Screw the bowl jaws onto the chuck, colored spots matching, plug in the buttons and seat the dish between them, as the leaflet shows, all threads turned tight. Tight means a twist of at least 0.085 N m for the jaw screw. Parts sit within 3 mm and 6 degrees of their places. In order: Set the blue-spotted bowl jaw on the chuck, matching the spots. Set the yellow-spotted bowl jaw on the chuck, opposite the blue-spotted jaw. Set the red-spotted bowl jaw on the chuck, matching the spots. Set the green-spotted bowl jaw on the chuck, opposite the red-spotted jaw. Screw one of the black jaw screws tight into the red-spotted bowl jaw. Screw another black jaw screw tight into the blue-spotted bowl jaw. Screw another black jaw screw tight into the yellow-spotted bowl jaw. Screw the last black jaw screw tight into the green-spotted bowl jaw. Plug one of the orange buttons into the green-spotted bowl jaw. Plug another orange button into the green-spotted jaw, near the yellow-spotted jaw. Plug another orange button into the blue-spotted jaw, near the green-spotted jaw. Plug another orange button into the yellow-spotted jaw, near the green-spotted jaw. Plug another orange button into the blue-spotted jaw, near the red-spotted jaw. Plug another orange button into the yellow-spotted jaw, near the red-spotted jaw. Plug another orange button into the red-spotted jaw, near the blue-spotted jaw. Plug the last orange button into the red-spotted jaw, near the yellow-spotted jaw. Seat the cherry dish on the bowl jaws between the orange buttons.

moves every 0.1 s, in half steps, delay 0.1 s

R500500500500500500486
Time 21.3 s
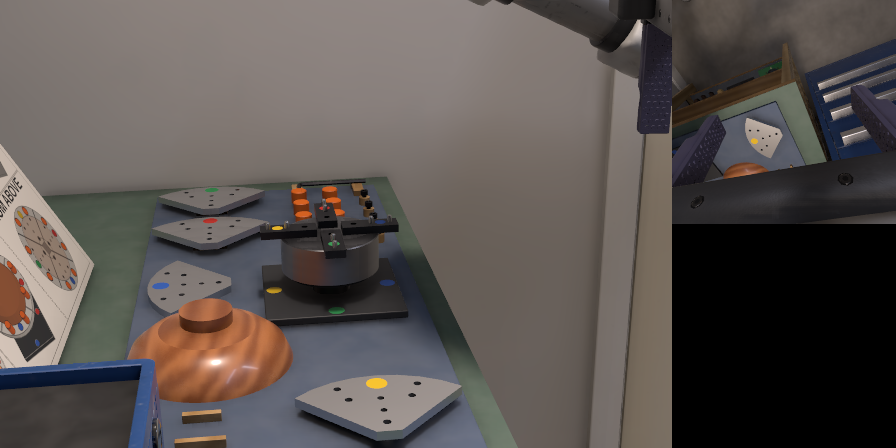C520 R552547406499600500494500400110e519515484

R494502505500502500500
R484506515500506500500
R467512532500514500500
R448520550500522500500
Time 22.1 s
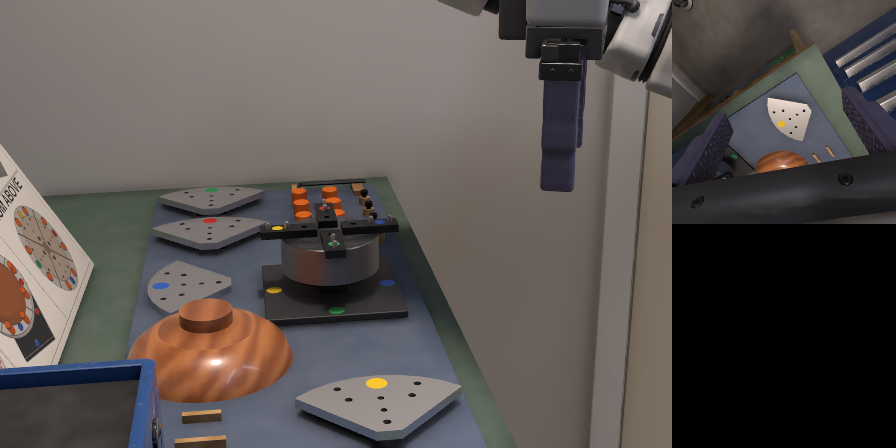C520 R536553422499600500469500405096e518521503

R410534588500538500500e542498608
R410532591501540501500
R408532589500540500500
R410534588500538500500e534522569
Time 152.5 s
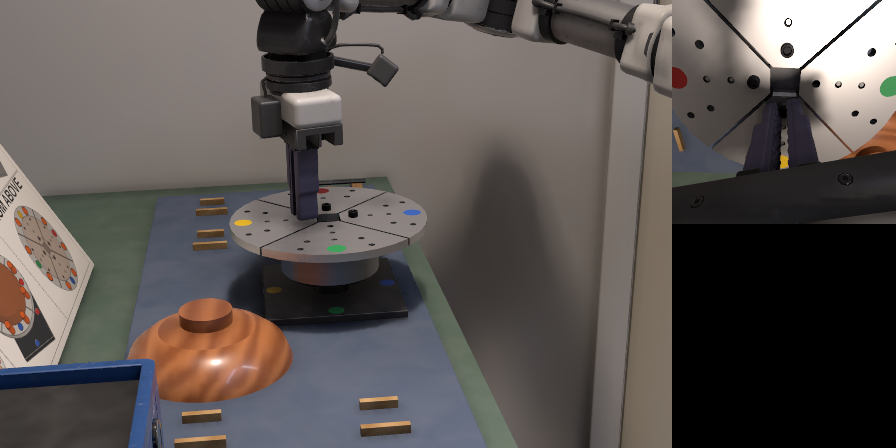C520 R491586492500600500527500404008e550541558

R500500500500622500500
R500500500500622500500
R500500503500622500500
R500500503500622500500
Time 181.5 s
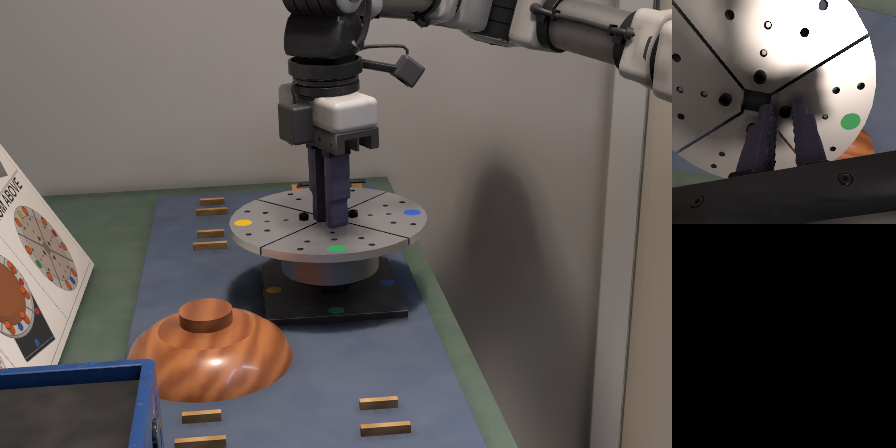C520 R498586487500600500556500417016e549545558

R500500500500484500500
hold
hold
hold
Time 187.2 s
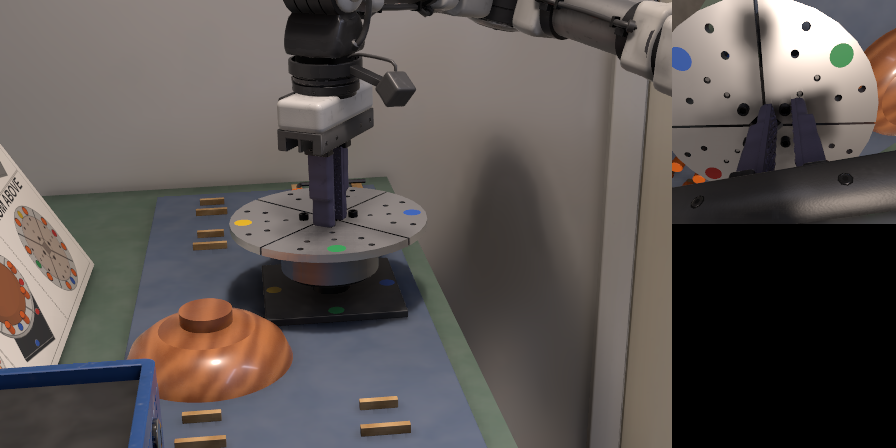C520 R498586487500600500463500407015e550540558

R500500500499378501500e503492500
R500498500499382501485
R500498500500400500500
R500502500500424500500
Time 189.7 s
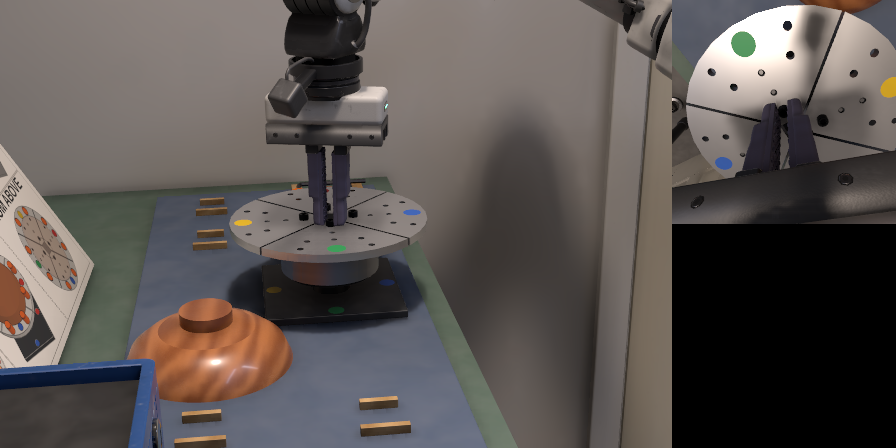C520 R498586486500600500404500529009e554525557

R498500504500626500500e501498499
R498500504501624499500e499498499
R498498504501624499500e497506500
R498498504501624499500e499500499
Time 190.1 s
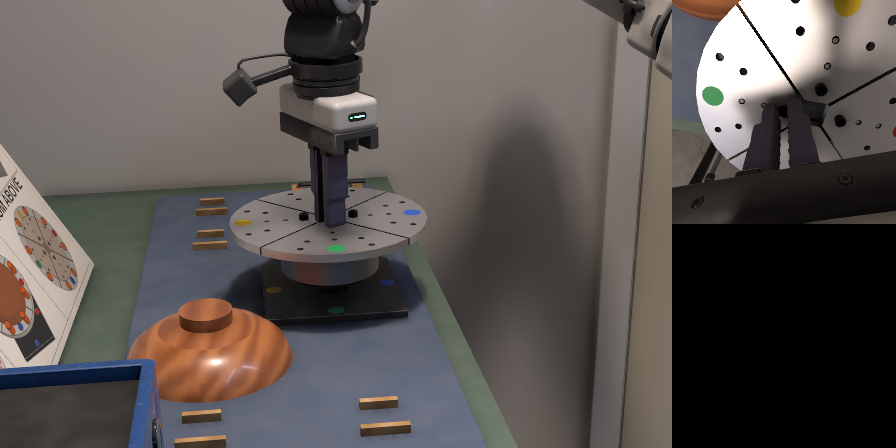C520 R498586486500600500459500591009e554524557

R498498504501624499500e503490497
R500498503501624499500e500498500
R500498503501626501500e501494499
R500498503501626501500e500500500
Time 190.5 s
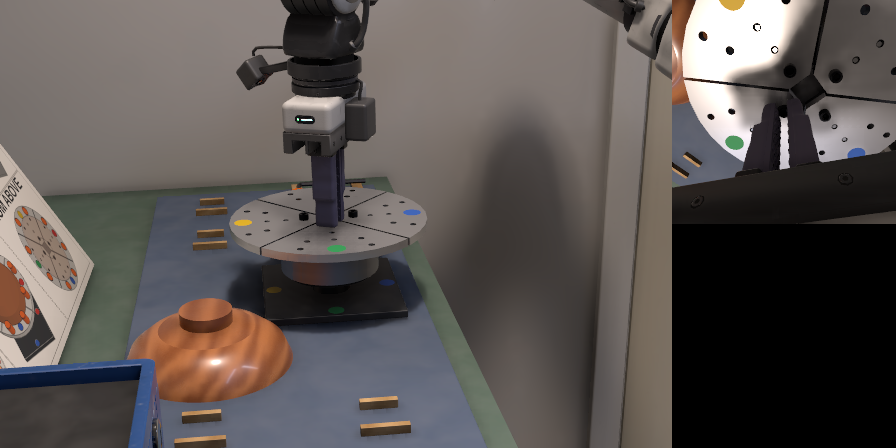C520 R498586487501600500543500590009e554524556

R500498503501624499500e500500500
R500498503501624499500
R499498501500620500500e503490497
R499498501500602500500e500506503
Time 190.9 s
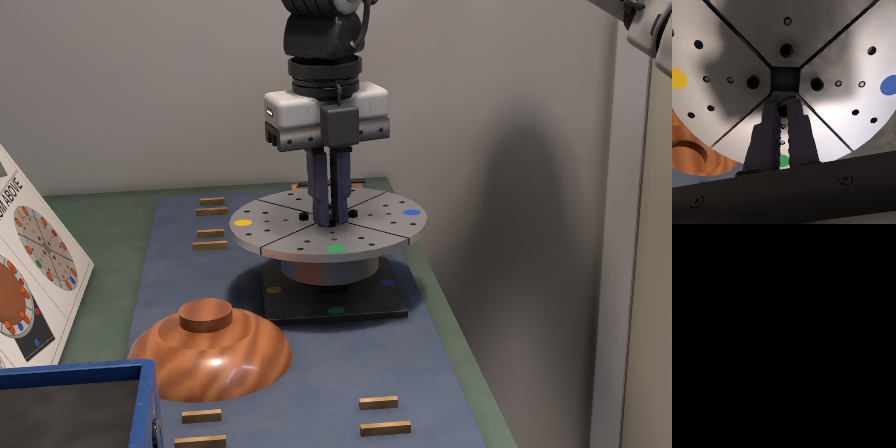C520 R498586487500600500597500525009e554523556

R499498501500574500510
R499498501500518500507
R499498501500464500500
R499498501500418500500
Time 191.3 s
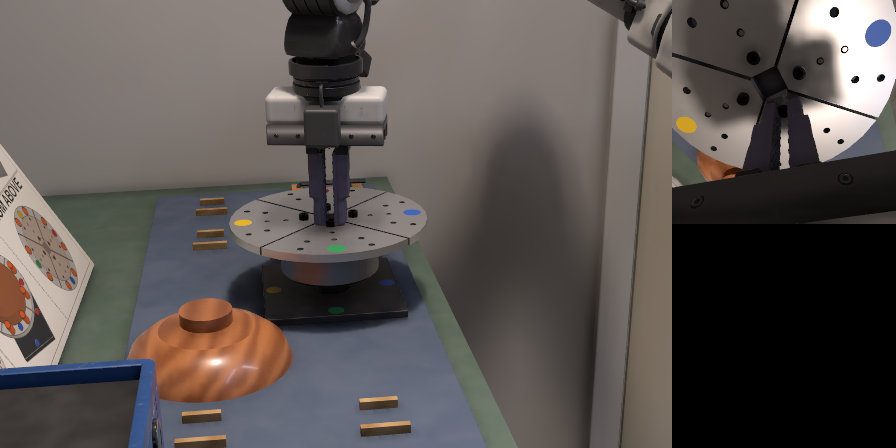C520 R498586487500600500600500491009e554523556

R499500501501392501500e490538507
R500500500501380501500
R501502499500378500500
R500500500500378500500
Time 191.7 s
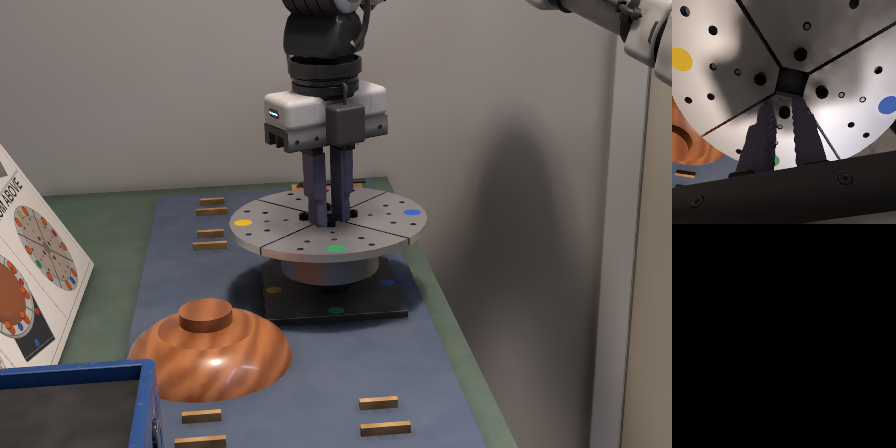C520 R497586487500600500579500561016e553530558

R500500500500378500500
R500500500500378500500
R501500499500378500500
R500502500500378500500
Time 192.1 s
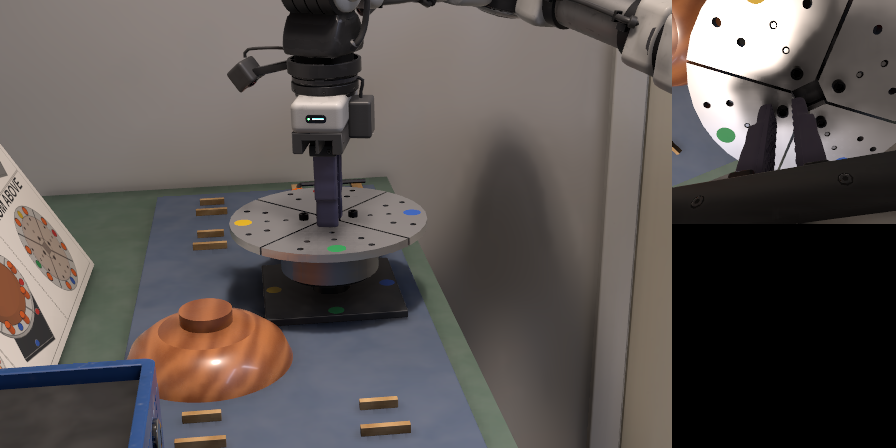C520 R497586487500600500505500600016e551536558

R500500500500378500500
R500500500499378501500e497514500
R500500500499378501500e501500501
R500502500499378501500
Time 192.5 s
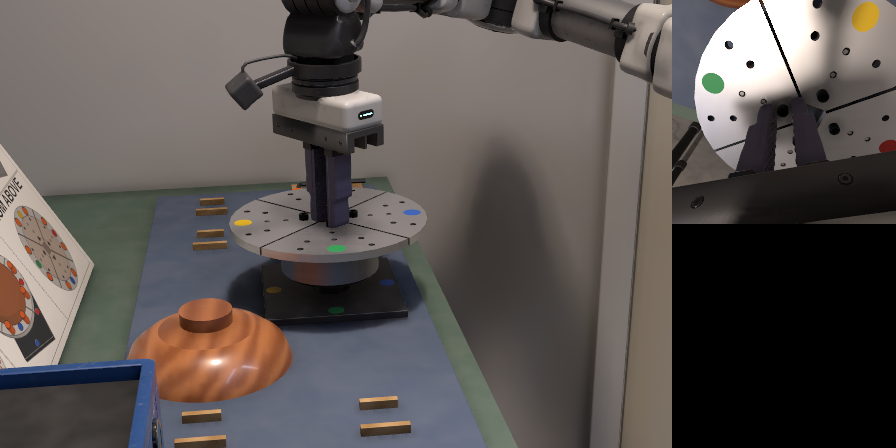C520 R497586487500600500427500568016e550540558

R500502500501378501500
R500502500501378501500e500502500
R500500500500380500500e504488502
R500500500500380500500
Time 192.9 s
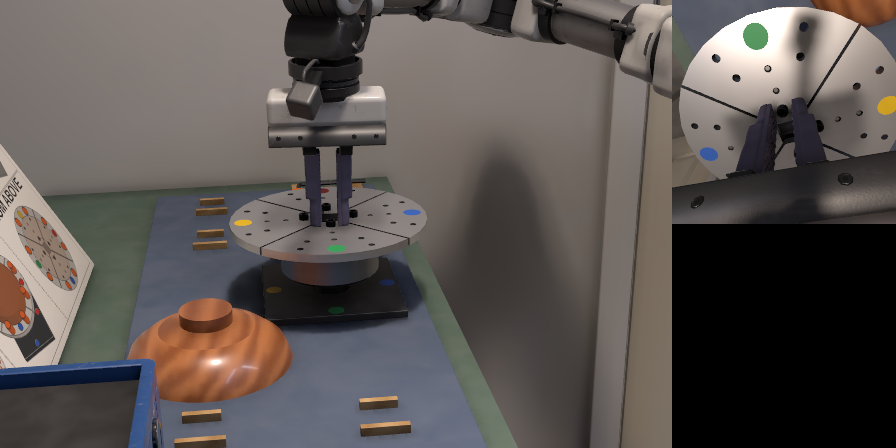C520 R497586487499600500401500489016e550542558

R500500500500378500500
R500502500500378500500e503494500
R500500500500378500500e506482500
R500498500500378500500
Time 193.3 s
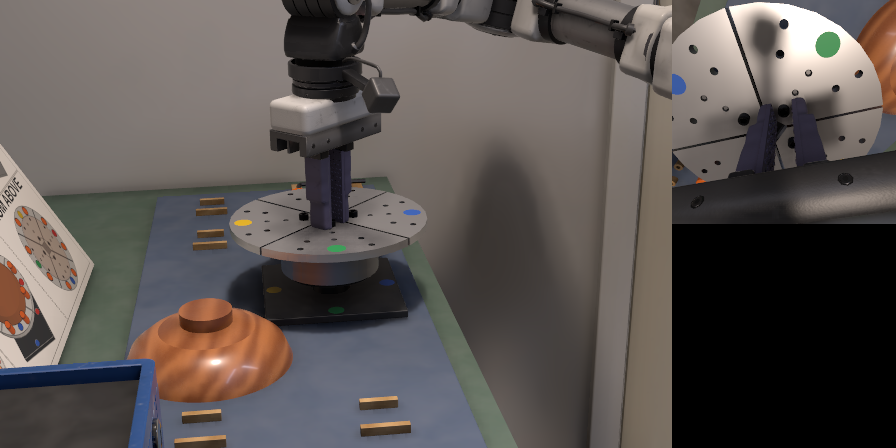C520 R497586487500600500444500417016e550542558

R500498500500378500500
R500502500500378500500e500500500
R500500500500382500485e503486500
R500500500500400500500
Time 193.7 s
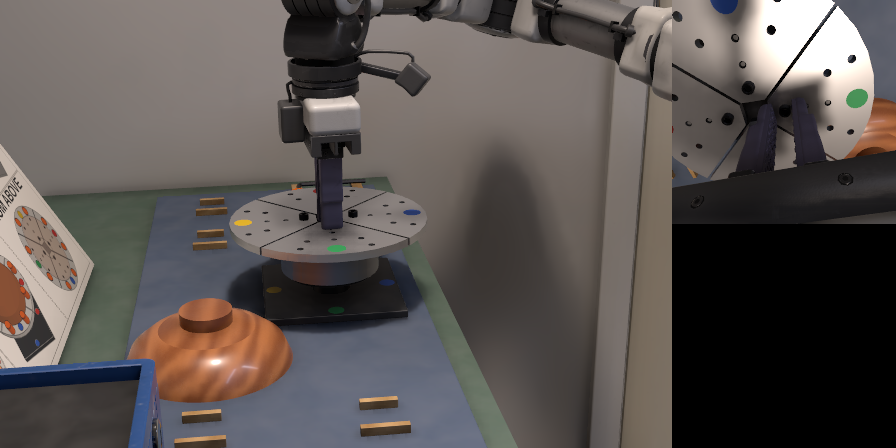C520 R497586487500600500526500403016e550542558

R500500500500424500500
R500502500500458500500
hold
R499500501500498500500
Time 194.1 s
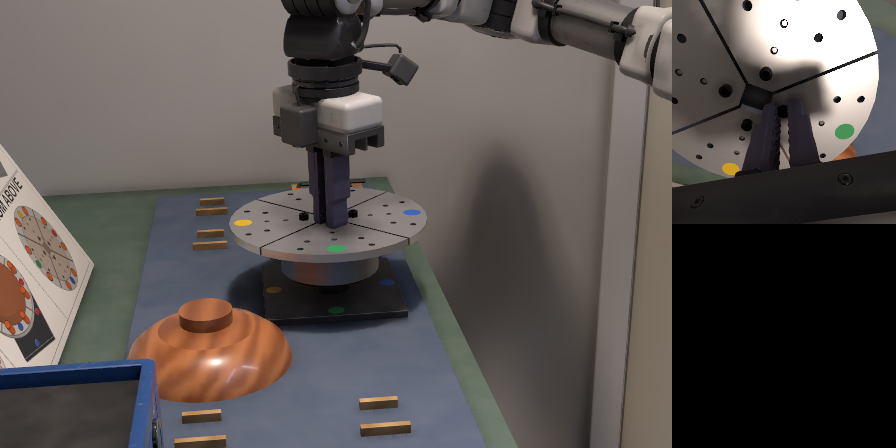C520 R498586487500600500566500425009e549542558

hold
hold
hold
R499500501501528501500
R499500501501558501500
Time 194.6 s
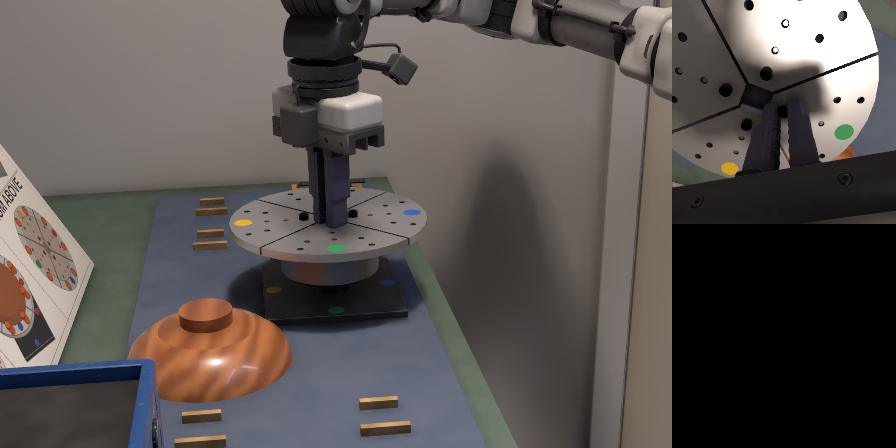C520 R498586487501600500565499424009e549542558

R499500501500588500500
R499500501500606500500
R499500501500616500500
R499500501500618500500
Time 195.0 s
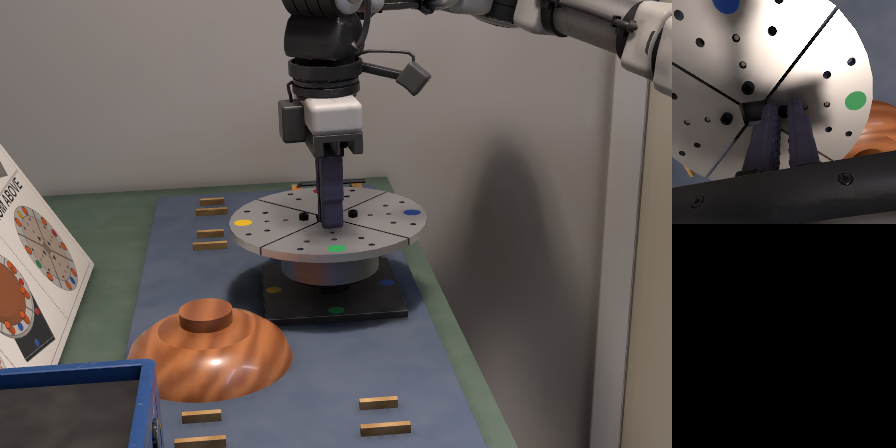C520 R498586487500600500508500400009e550539558

R499500501500618500500
R499500501500618500500
R497498503500618500500
R497498503500618500500
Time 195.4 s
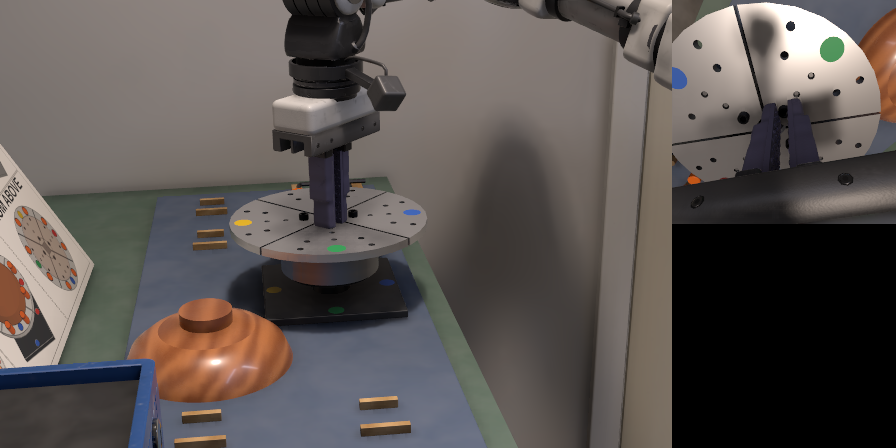C520 R498586487500600500433500426009e552533558

R497498503500618500500
R497498503503618500500
R497498503503618500500
R497498503500618500500e503488497
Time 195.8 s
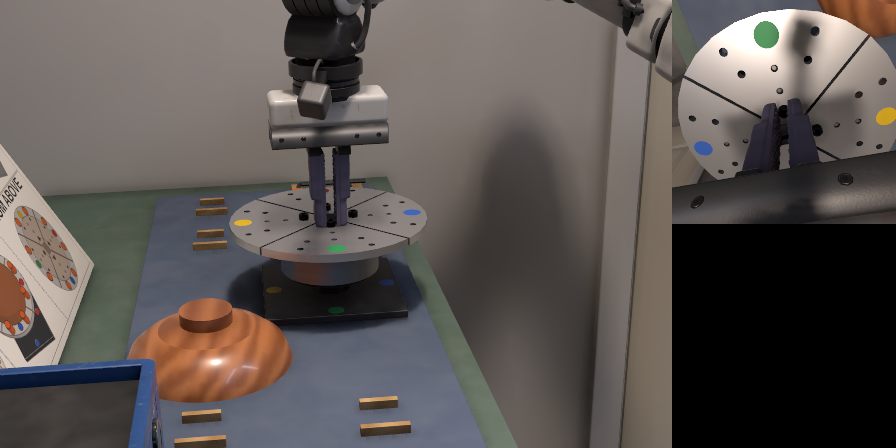C520 R498586486500600500400500499009e554526557

R497498503500618500500e501498501
R498498504500616500500e503488497
R498498504501602501500e500500500
R497498503501586501500e499506501
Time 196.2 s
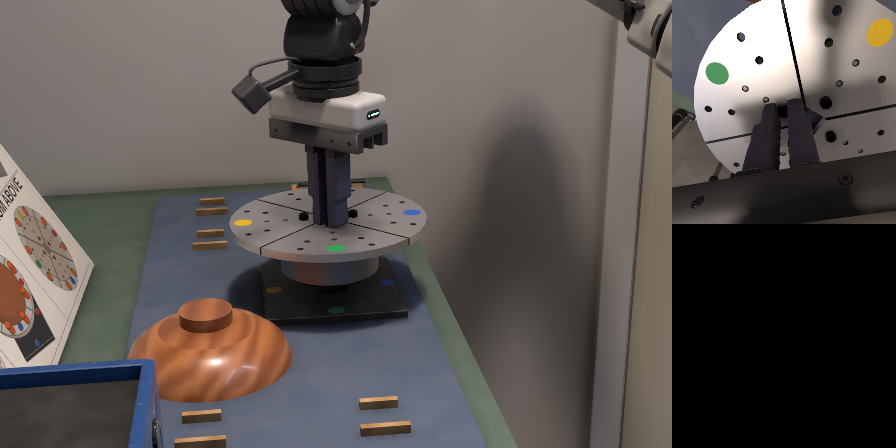C520 R498586486500600500430501571009e554523556

R497498503500578500500
R497498503500578500500e503484494
R498498504503578500500e499506501
R498498504503576500500
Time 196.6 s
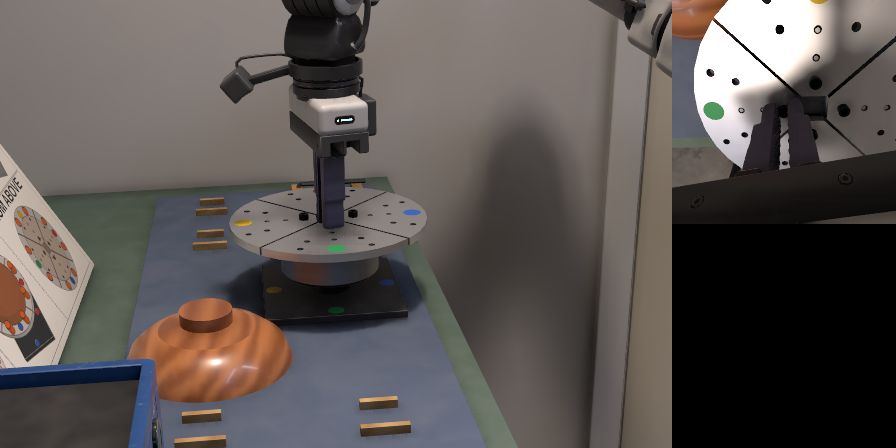C520 R498586486500600500477500597009e554523556

R497498503500576500500e501494499
R500498503500578500500e503488497
R500498503500578500500e499506501
R500498503501576499500e497510503
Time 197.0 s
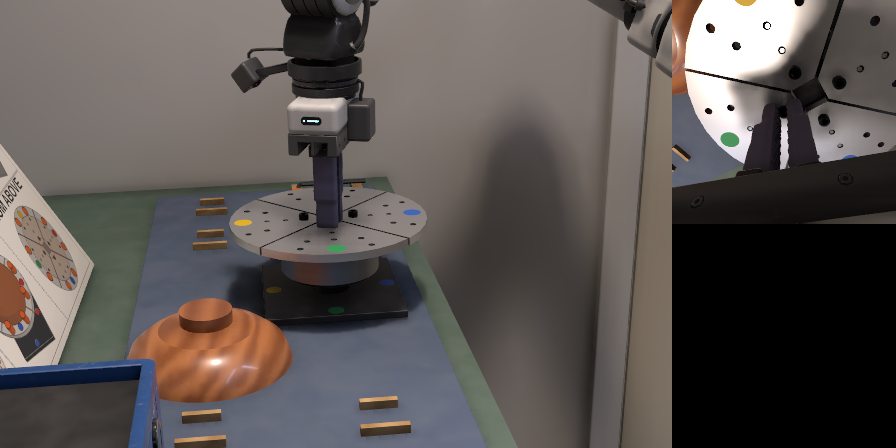C520 R498586487500600500530500595008e554523556

R500498503500576500500
R500498503500574500500e501496499
R500498503500558500500e499508501
R500500500500480500500e500498500
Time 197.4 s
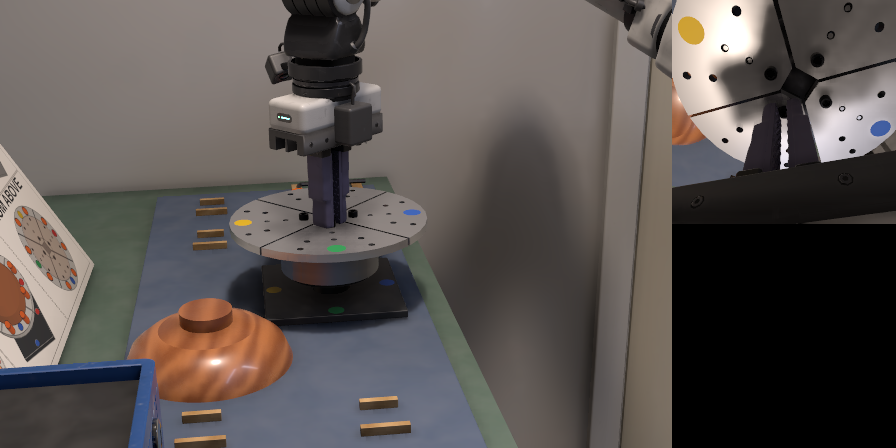C520 R498586487500600500572500569008e554524557

hold
hold
hold
hold
R501500499500500500510
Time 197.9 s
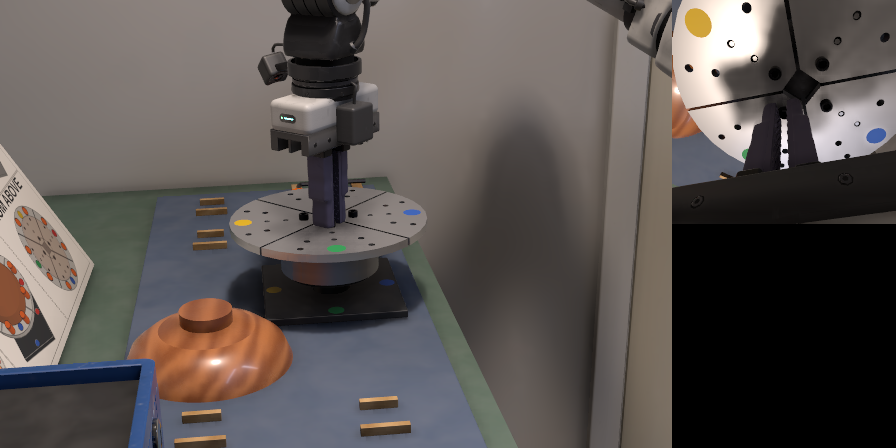C520 R497586487500600500562500579008e554523556

hold
hold
hold
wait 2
R500494500
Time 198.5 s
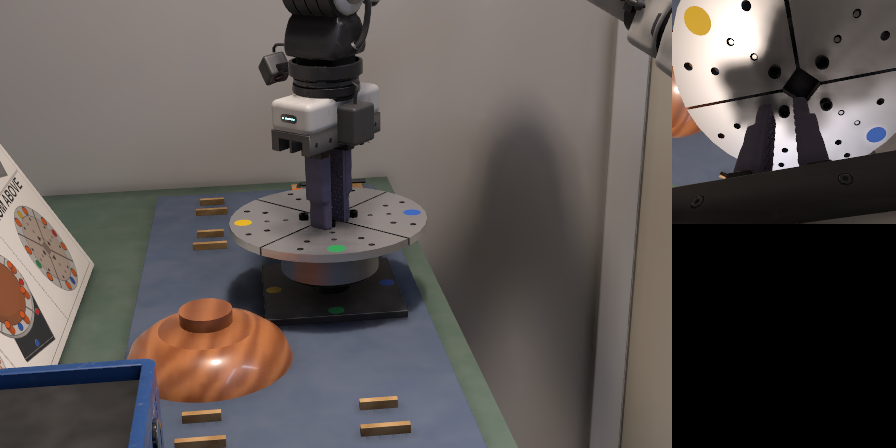C520 R498586487500600500561500579018e554523556

R500482503500498500500
R498476515500486500514
R492482542500462500500
R485492570500436500500
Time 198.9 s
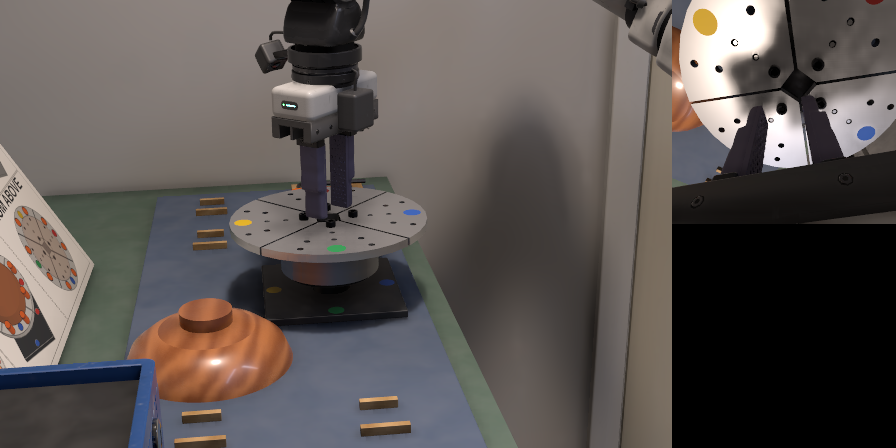C520 R497583489500600500556500583032e555522557

R483498591500418500500
R481498598501410501500
R483500600501406501500
R483504600501406501500
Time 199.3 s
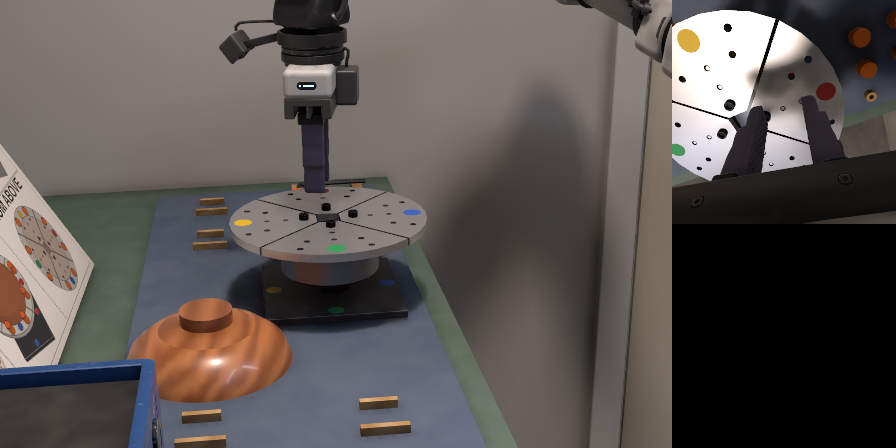C520 R494582507500600500502500600032e562529563

R483512600501406501500
R483528588501418501500
R490560560501444499500
R496578528501472499500
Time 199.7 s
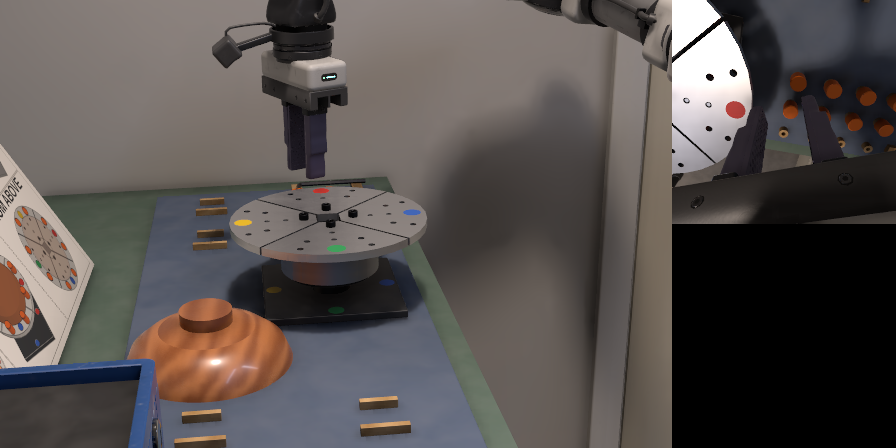C520 R491586526500600500444500583032e569537568

R500566508
R499538501501498501500
R500516500
hold
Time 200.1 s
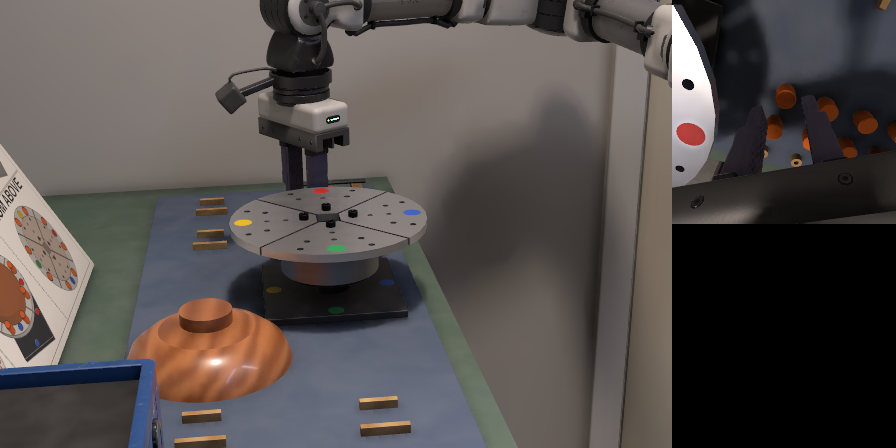C520 R490598528500600500438500579032e570544569

hold
hold
R500508500
R499516501
R499524501
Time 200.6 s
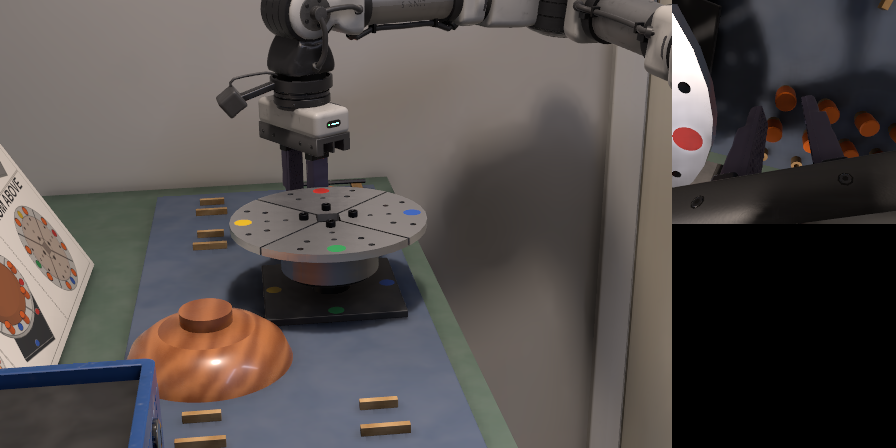C520 R490599528500600500438500579032e570544569

R499526501e499524501
R500526500e503524503
R500520500e501514501
R500510500e500502500
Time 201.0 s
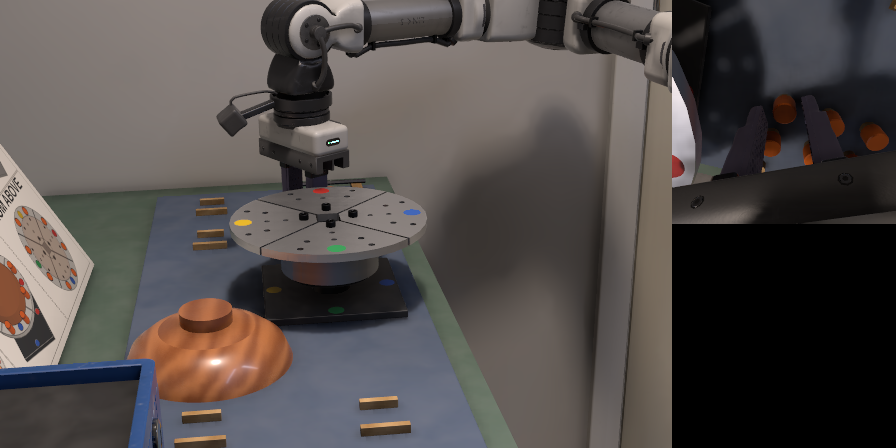C520 R490604528500600500438500579032e569548569

R500504500
hold
R500500500500500500478
hold
hold
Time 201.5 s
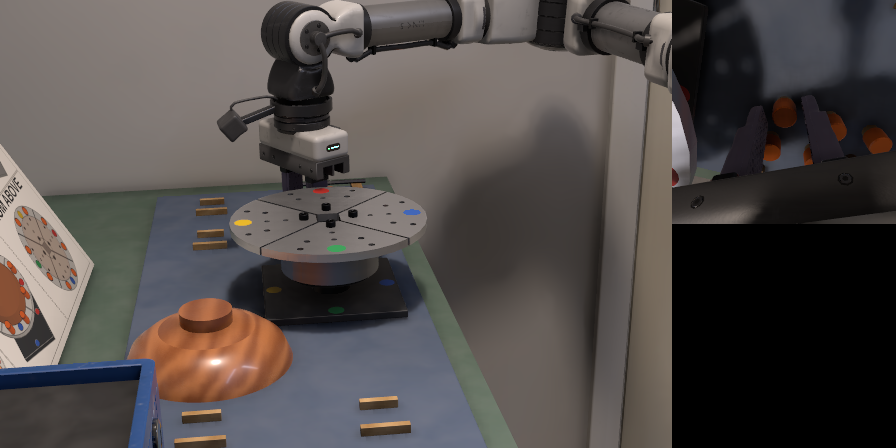C520 R490605528500600500438500579032e569549569

hold
hold
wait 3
R500486500
R500470500
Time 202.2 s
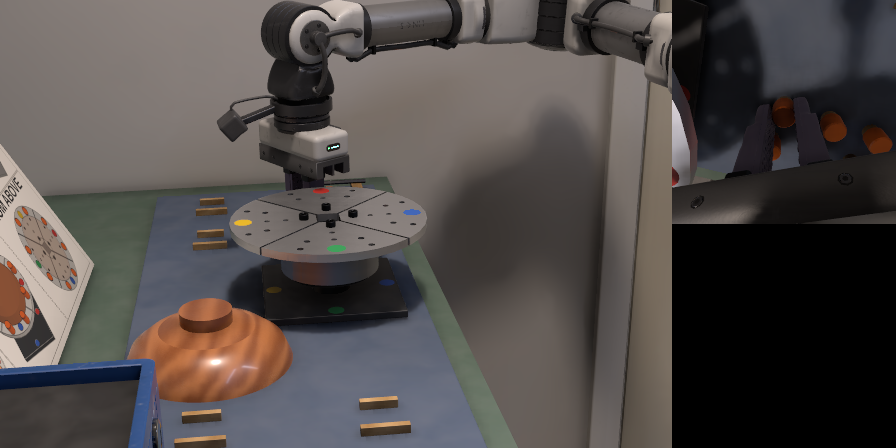C520 R490605528500600500438500579019e569549569

R500440500
R502416496
R507400475
R515402448
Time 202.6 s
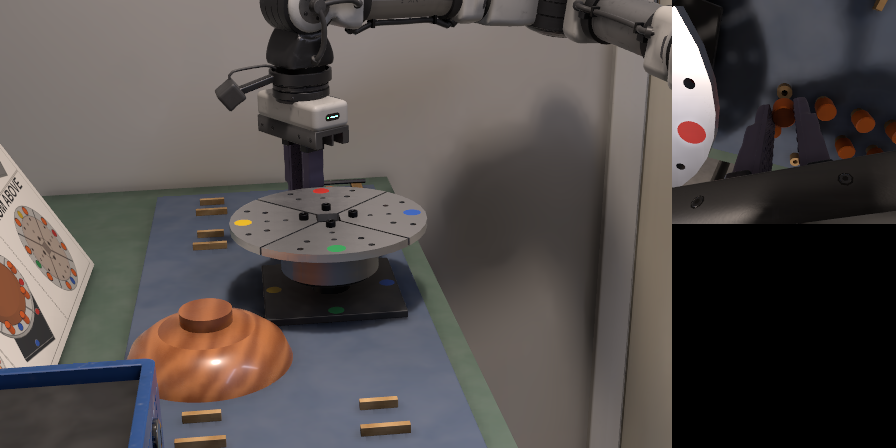C520 R490594528500600500438500579019e569543569

R526430416
R535464393
R538488379499500499500
R541498376
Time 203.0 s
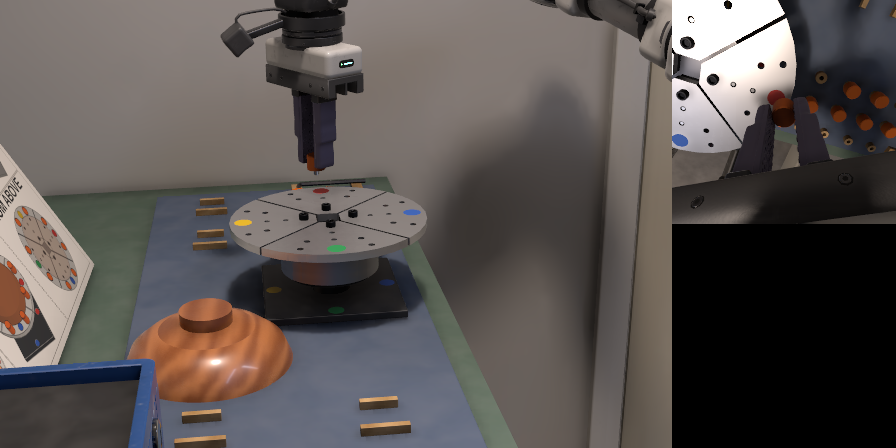C520 R495579513500600501438499579019e566534566

R541500376
R538500379
R536502388
R530504405
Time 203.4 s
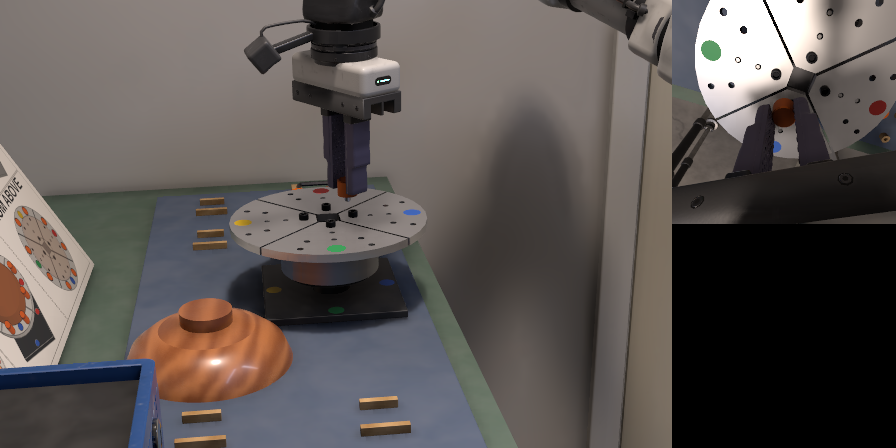C520 R503579488500600501438499579019e555529559

R520512439
R510520469
R503516489
hold
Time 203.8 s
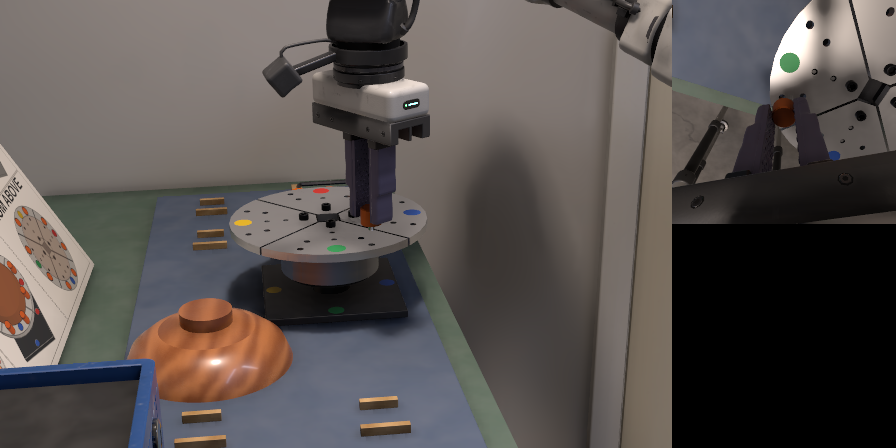C520 R507581474500600500438500579019e548527553

hold
hold
R499502501
R499504501
R499506501
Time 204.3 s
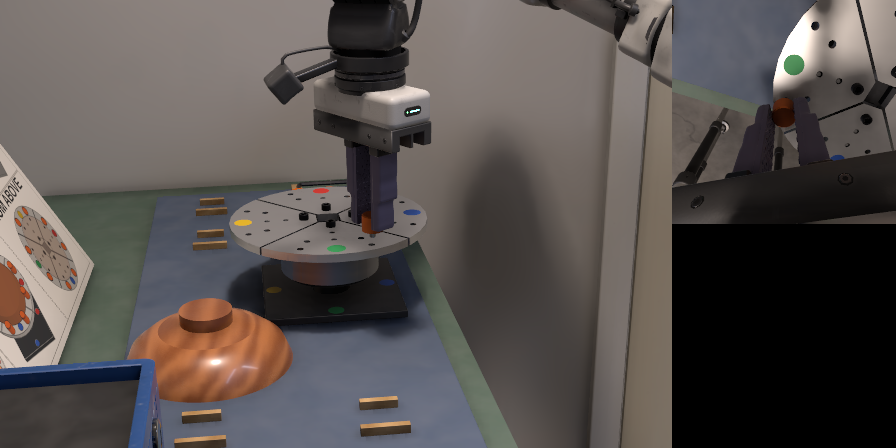C520 R507582473500600500438500579019e548528553

R499508501
R500510500
R500510500
R500510500
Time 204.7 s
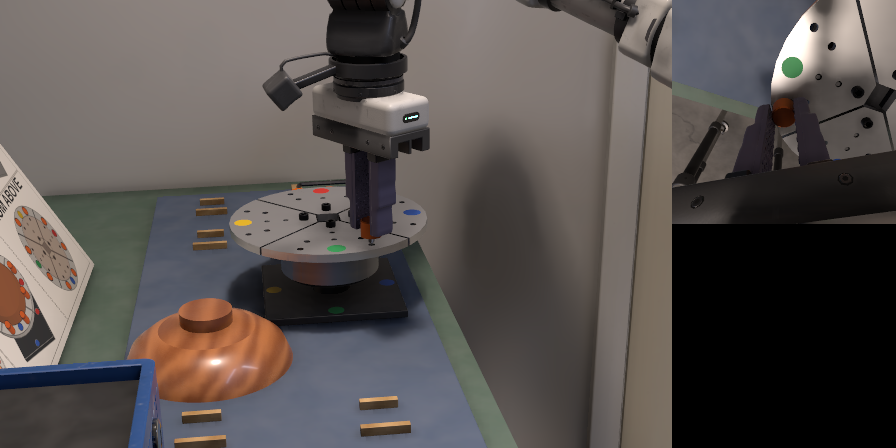C520 R507583474500600500438500579019e547529554

R500512500
R500510500
hold
hold
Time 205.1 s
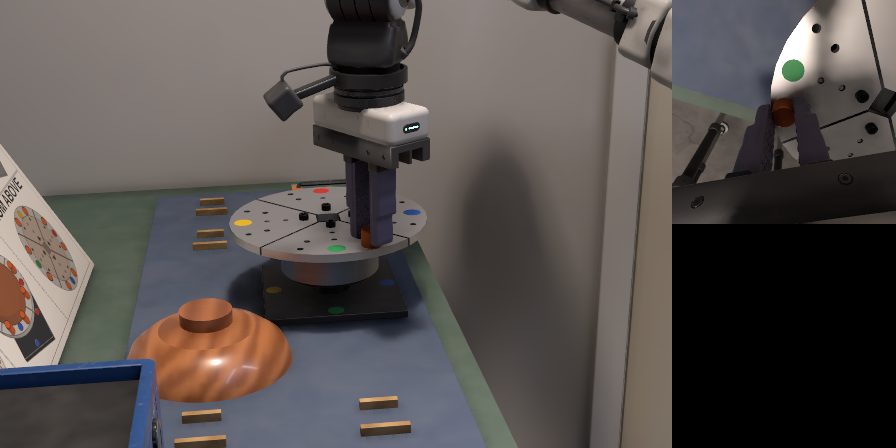C520 R507585473500600500438500579019e547529554

R500502500500500500510
R500502500500500500507
hold
hold
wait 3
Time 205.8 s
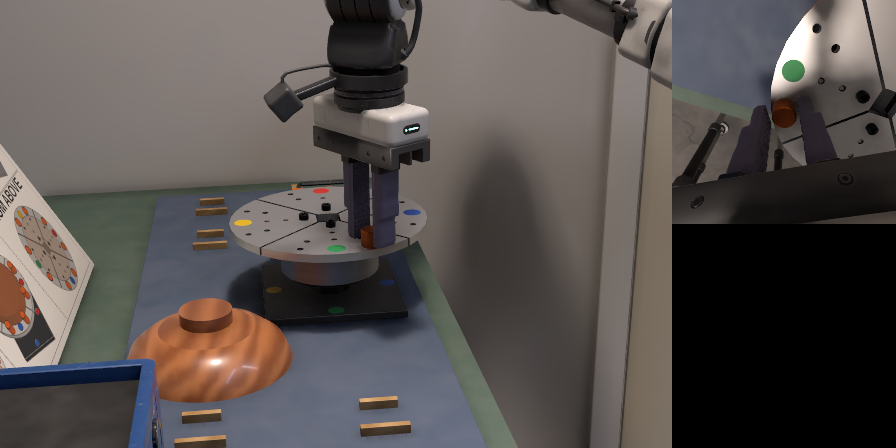C520 R507586473500600500438500579026e547530554

hold
R500492500
R500482500e500500500
R498468513
R496458534
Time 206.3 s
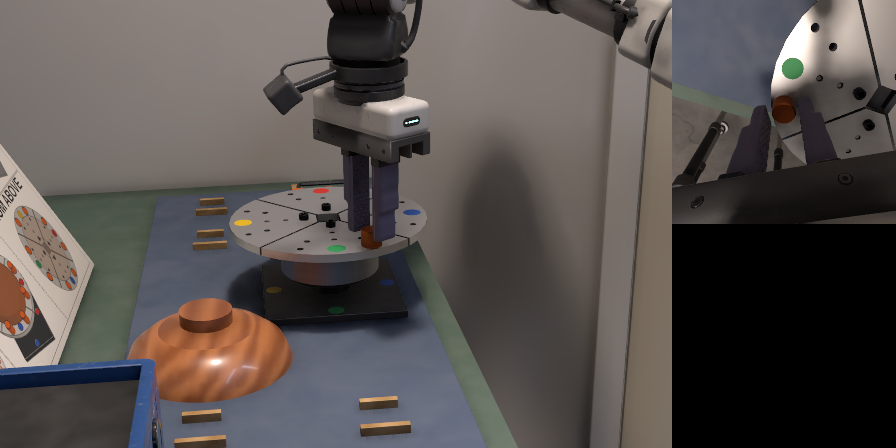C520 R507583474500600500438500579026e547529554

R491462565500500500507
R487480596
R485496617
R483500624
